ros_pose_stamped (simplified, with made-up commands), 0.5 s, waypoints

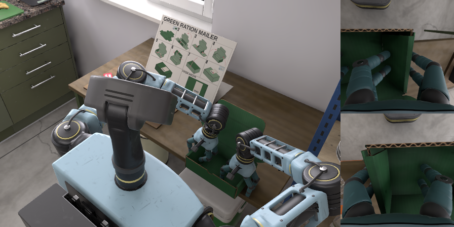R 468 -84 874, 0 2 -100, 3 100 2, 92, tips 19 -53 131, 19 55 131, -19 55 131, -19 -52 132. L 471 90 903, 1 24 -97, 2 97 24, 31, tips 19 25 130, 19 -22 129, -19 -22 129, -19 25 130. Base. Camera -209 -310 1815, 58 46 -68, 63 -77 1
right_pose: {position: {x: 0.4684, y: -0.0835, z: 0.8745}, orientation: {x: 0.017, y: 1.000, z: 0.008, w: 0.002}}
right_gripper: {position: 0.0920}
right_thumb: {thumb_x: 0.0187, thumb_y: -0.0534, thumb_z: 0.1314}
right_index: {index_x: 0.0186, index_y: 0.0548, index_z: 0.1307}
right_middle: {middle_x: -0.0186, middle_y: 0.0550, middle_z: 0.1307}
right_ring: {ring_x: -0.0186, ring_y: -0.0517, ring_z: 0.1316}
left_pose: {position: {x: 0.4708, y: 0.0898, z: 0.9029}, orientation: {x: 0.009, y: 0.992, z: 0.123, w: 0.002}}
left_gripper: {position: 0.0306}
left_thumb: {thumb_x: 0.0187, thumb_y: 0.0249, thumb_z: 0.1300}
left_index: {index_x: 0.0186, index_y: -0.0219, index_z: 0.1293}
left_middle: {middle_x: -0.0186, middle_y: -0.0221, middle_z: 0.1294}
left_ring: {ring_x: -0.0186, ring_y: 0.0247, ring_z: 0.1300}
base: {forward: 0.0000, left: 0.0000, turn_left: 0.000}

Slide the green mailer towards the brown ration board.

right_pose: {position: {x: 0.4686, y: -0.0846, z: 0.8682}, orientation: {x: 0.019, y: 1.000, z: -0.001, w: 0.002}}
right_gripper: {position: 0.0911}
right_index: {index_x: 0.0186, index_y: 0.0537, index_z: 0.1314}
right_middle: {middle_x: -0.0186, middle_y: 0.0535, middle_z: 0.1317}
right_ring: {ring_x: -0.0186, ring_y: -0.0527, ring_z: 0.1315}
left_pose: {position: {x: 0.4716, y: 0.0957, z: 0.8925}, orientation: {x: 0.009, y: 0.989, z: 0.145, w: 0.001}}
left_gripper: {position: 0.0053}
left_thumb: {thumb_x: 0.0188, thumb_y: 0.0114, thumb_z: 0.1277}
left_index: {index_x: 0.0186, index_y: -0.0085, index_z: 0.1268}
left_middle: {middle_x: -0.0186, middle_y: -0.0089, middle_z: 0.1270}
left_ring: {ring_x: -0.0186, ring_y: 0.0063, ring_z: 0.1258}
